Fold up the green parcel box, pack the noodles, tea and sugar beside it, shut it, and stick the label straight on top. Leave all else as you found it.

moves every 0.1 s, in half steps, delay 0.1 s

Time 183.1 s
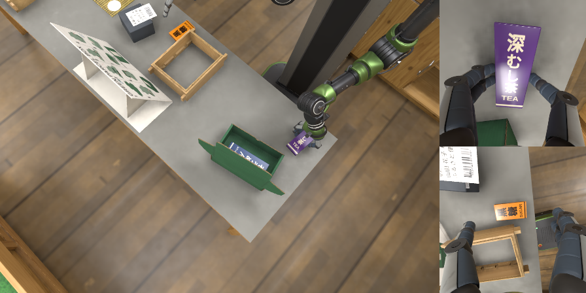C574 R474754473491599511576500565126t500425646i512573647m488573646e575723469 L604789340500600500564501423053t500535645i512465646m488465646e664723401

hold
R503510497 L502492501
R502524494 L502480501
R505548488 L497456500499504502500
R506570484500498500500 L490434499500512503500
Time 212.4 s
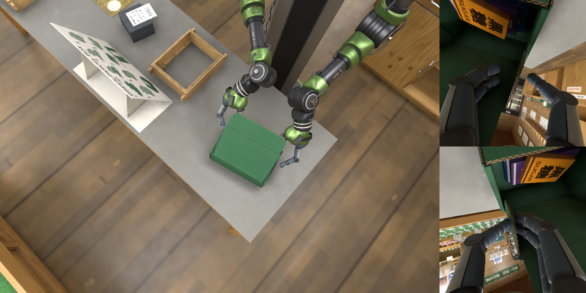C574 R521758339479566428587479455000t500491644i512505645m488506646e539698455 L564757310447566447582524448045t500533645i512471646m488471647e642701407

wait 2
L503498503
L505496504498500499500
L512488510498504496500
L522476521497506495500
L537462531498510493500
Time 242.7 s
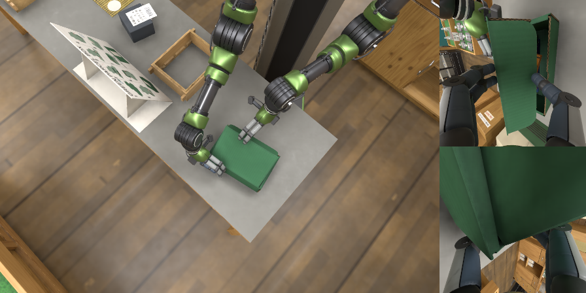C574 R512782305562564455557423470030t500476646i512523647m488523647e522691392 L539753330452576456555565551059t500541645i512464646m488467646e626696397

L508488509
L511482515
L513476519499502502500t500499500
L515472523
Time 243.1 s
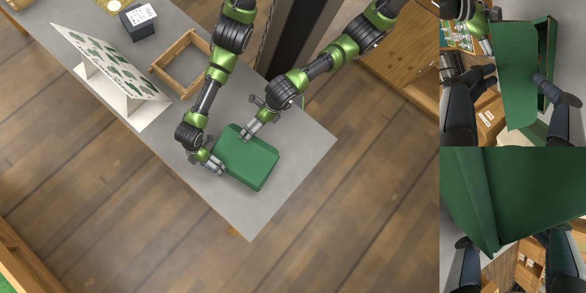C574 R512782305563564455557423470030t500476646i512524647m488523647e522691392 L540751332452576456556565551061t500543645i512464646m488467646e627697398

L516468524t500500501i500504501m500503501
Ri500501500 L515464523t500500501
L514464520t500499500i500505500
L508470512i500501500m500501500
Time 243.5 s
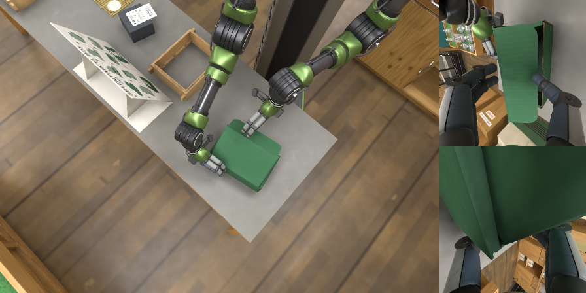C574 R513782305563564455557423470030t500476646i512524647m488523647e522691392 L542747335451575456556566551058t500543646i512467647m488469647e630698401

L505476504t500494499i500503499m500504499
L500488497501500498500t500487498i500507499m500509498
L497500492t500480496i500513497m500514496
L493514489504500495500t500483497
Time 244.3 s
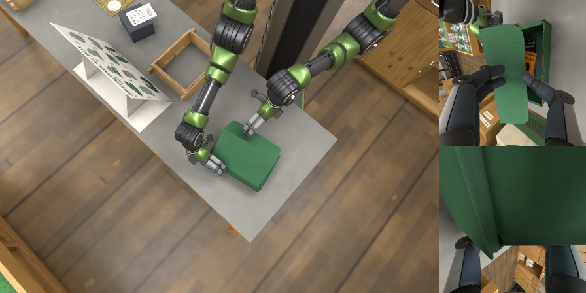C574 R513782305563564455557423470030t500476646i512523647m488523647e522691392 L541747333455579459559561553033t500527644i512476645m488478645e627697398

L490532481501500498500t500504501m500492502
Ri500501500 L493528484495500506500t500499500m500490503
Ri500501500 L493520486491500511500t500498499m500489503
L497514492492500509500m500488503
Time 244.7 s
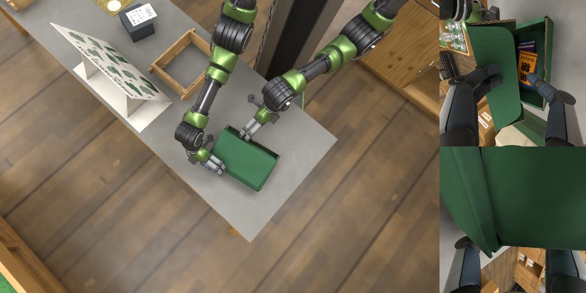C574 R513782305562564455557423470030t500476646i512523647m488523647e522691392 L540752330455579459559561553043t500532646i512470646m488474645e624695396

Lm500490503
hold
Lm500494502
hold
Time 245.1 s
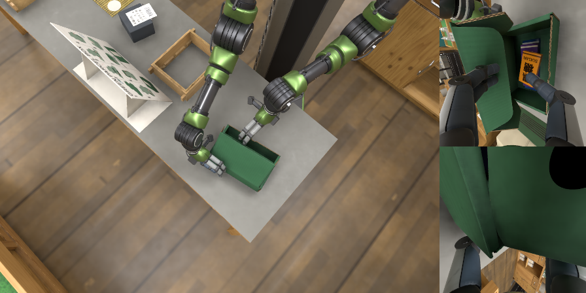C574 R513782305563564455557423470030t500476646i512524647m488523647e522691392 L539752330453577457557564552045t500531645i512470646m488467647e625696396

Lm500497501
Ri500499500 Lm500498501
hold
Lm500499500
L503502505m500500501
L507502511m500501500
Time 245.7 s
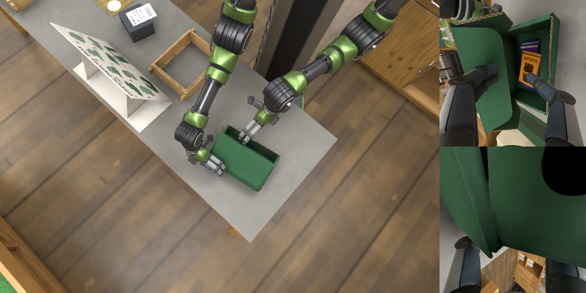C574 R513782305563564455557423470030t500476646i512523647m488523647e522691392 L539752330453577457557564552045t500531645i512470646m488467647e625696396

L513502519
L519504527
L524506534m500501500
L526510538
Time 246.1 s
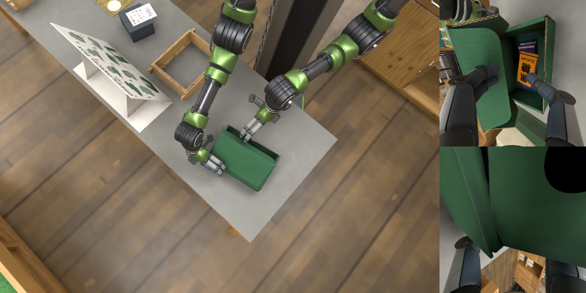C574 R513782305563564455557423470030t500476646i512523647m488523647e522691392 L541752332453577457557564552045t500531645i512470646m488468647e626696398

L526512538
L524512536m500502499
L524506534499500502500
L521494528t500504500i500495500m500497499
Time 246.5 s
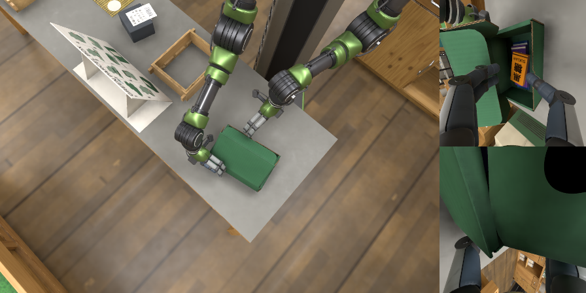C574 R513782305563564455557423470030t500476646i512523647m488523647e522691392 L544754338453577457557564552044t500531645i512470646m488470647e631698402

L516472519497502503500t500505500m500494500
L509452508496502505500m500494500
L501438496496502505500m500495500
L496432486496502505500
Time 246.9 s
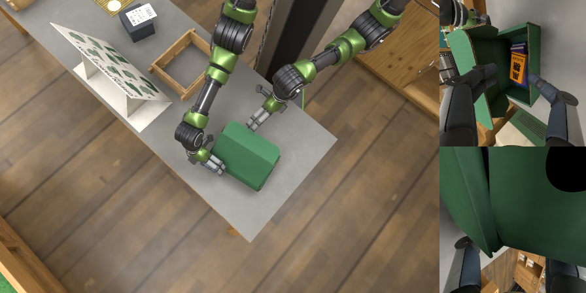C574 R513782305563564455557423470030t500476646i512523647m488523647e522691392 L546750340452576456556565550053t500535645i512466646m488466646e635699405

L493442484
L493456486
L497474492m500500501
L498484496
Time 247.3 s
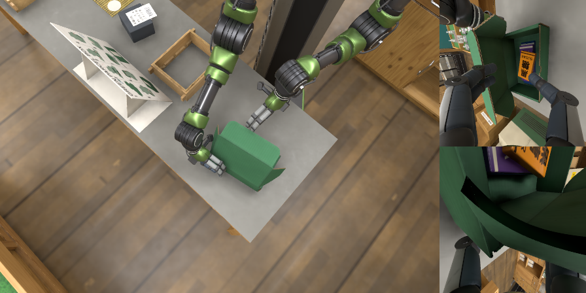C574 R513782305563564455557423470030t500476646i512523647m488523647e522691392 L545742338450574456556567549054t500536645i512466646m488464646e634699404

Lm500501500
hold
hold
hold
R495498503 L513500500495512506500t500492500i500508500m500508500
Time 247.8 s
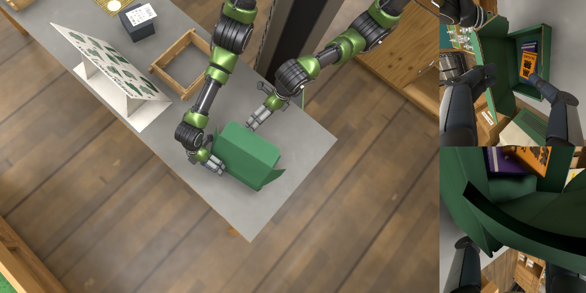C574 R513782305563564455557423470030t500476646i512523647m488523647e522691392 L545741337450574456556567549053t500536645i512466646m488466646e633699403

R484498507 L524498497490528512500t500498500i500501500m500501500
R461494514i500499500 L547496488479552519500t500492498i500506499m500506499
R442488522 L566490478469570521500t500485496i500512498m500511498
R435482526499502502500 L574488471463574519500t500480494i500516496m500516496
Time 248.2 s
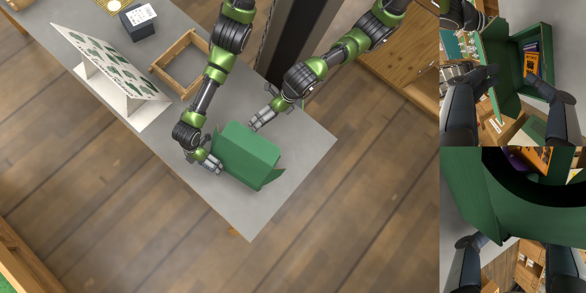C574 R509782306563564455557423470029t500476646i512523647m488523647e521691392 L548740336439568460558573536042t500530644i512470646m488470646e637700405

R437480528 L571486469464568514500t500483495i500514497m500514497
R441480529 L563486467467558508500t500506503i500497502m500497502
R443478527 L558488466466552506500t500503503i500500502m500499502
R451472529500502503500i500501500 L554490462466550503500t500510505i500494503m500494503
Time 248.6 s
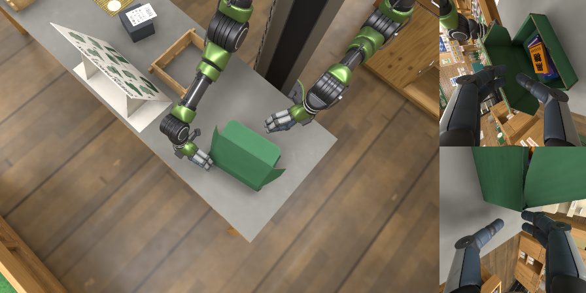C574 R499779310562564455557423470029t500476646i512522647m488523647e518691394 L558738331422557474559581500019t500517642i512481645m488481645e647701411

R457464532499502507500 L552492458463550500500
R466458534498502509500 L550494453463550497500
R470452535498502512500 L549496452461548496500
R480444538496500517500 L544500448460548495500
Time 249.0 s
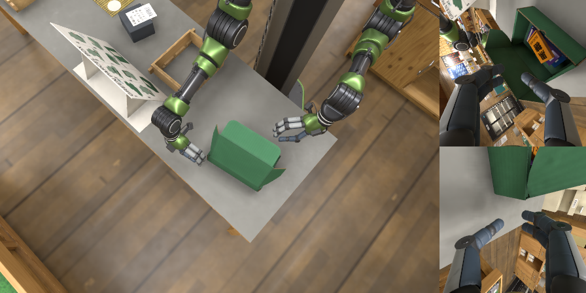C574 R492774315559566453560426470030t500476646i512523647m488523647e519694400 L566737324416553487554577466029t500524646i512478647m488477647e648701411

R489436541495500525500 L541504446458548493500
R496430544494500529500 L538506443455548491500
R502428547494500532500 L535510443457548489500
R510428550493500539500 L529512441455546488500
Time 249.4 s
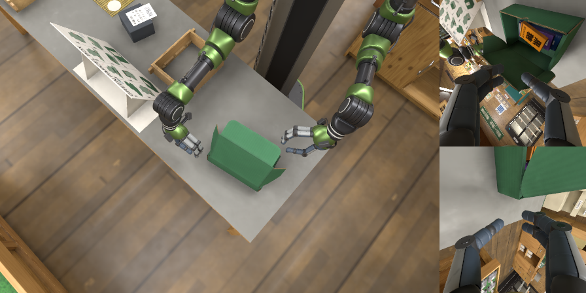C574 R490764321549572452569434471030t500476646i512523647m488523647e527698411 L572738315416554497544565437029t500524646i512478647m488477647e647701407

R516430553492498546500 L524516441454546487500
R520430557491498553500 L521520442452544488500
R526430559490496558500 L518522442451546487500
R543428573486494572500 L508530436441552486500
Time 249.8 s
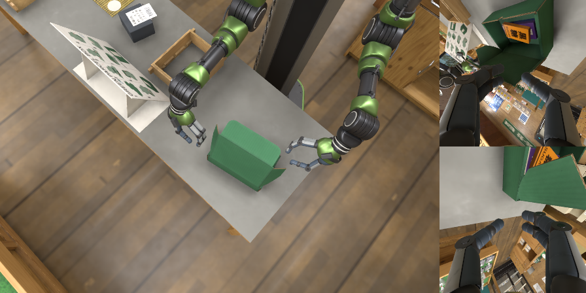C574 R491755328533580450583450474030t500476646i512523647m488523647e535701421 L575740307419559503531547417029t500524646i512478647m488477647e646700402

R564430586479490587500 L500534432435556484500
R585450585466484589500 L494534439438550487500
R595472573454478582500 L491526455451536490500
R590498545450472562500 L495516475470522492500
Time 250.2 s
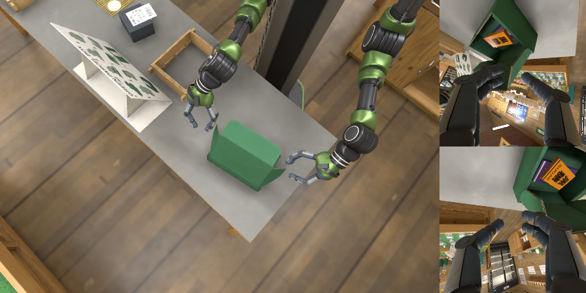C574 R501746341496579439598492483030t500476646i512523647m488523647e550698454 L575746297426567505505514401029t500524646i512478647m488477647e643698393

R578518522452472541500 L496508489
R556524505465476523500
R534522500478484510500
hold
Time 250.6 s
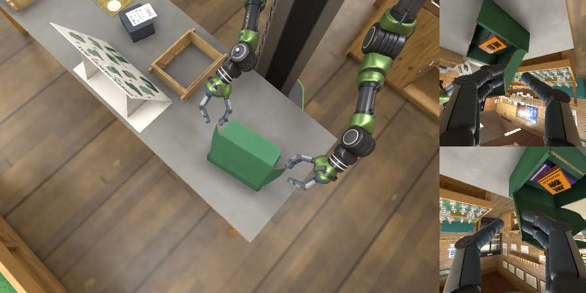C574 R510747343491564424600508494030t500476646i512523647m488523647e549694467 L574747295427568504501507400029t500524646i512478647m488477647e643698391

R510506501494496500500
hold
hold
hold
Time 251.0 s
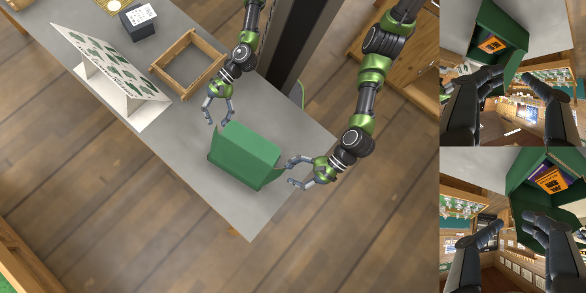C574 R511748343492561422600508497030t500476646i512523647m488523647e549693468 L574747295427568504501507400029t500524646i512478647m488477647e643698392

hold
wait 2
R499498502 L499498502
R499498502
hold
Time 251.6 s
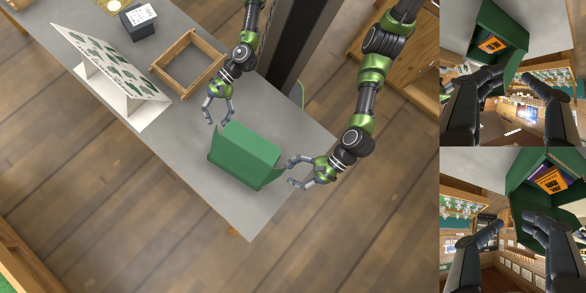C574 R511749343492562422600508497030t500476646i512523647m488523647e549693468 L574747295427568504501507400029t500524646i512478647m488477647e643698391

hold
R500502500499498502500 L496502507499500502500
R498506499500494503500 L494506513497500503500
R498514493499490504500 L487514521
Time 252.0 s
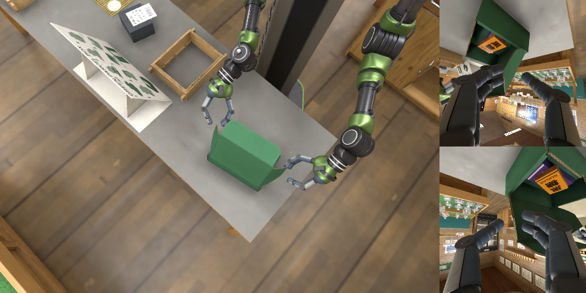C574 R511749343492561421600508497030t500476646i512523647m488523647e549693468 L574747295427568504501507400029t500524646i512478647m488477647e643698392

R498520487498488506500 L481522523495498503500
R495526478498490506500 L473528516
R493528471t500504500i500496500m500496500 L468532504t500496500i500505500m500504500
R493526468t500505500i500495500m500495500 L470528495499500502500t500495500m500505500
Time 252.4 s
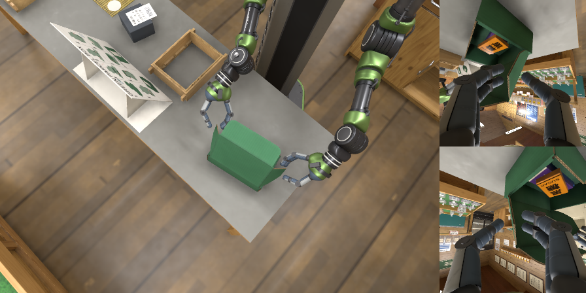C574 R510752340495560420599511503029t500477646i512523647m488522647e550694465 L570752298426567502501505400028t500523646i512478647m488478647e642698394

R493522471t500505500i500495500m500495500 L474524491t500495500i500505500m500505500
R496514480t500505500i500495500m500495500 L482516493t500495500i500506500m500505500
Rt500505500i500495500m500495500 Lt500495500i500505500m500505500
Rt500505500i500495500m500495500 Lt500495500i500506500m500505500
